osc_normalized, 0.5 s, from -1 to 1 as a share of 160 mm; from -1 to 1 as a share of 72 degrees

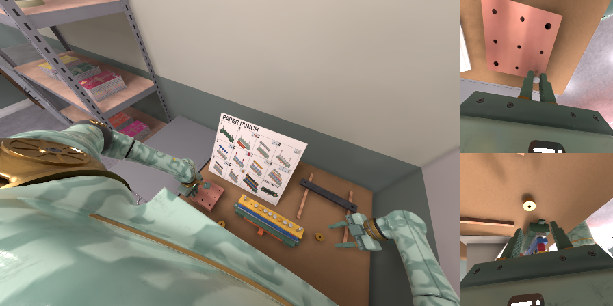R 399 -251 111, -25 43 -87, -87 -50 0, 55. L 250 354 75, 0 0 -100, -100 0 0, 14. Base. Camera 77 40 788, 53 33 -78, 53 -85 0

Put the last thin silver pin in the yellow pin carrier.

[0.000, 0.000, 0.000, 0.000, 0.000, 0.000, -0.01, -0.002, -0.003, 0.154, 0.000, 0.000, 0.000, 0.84, 0.000, 0.000, 0.000]
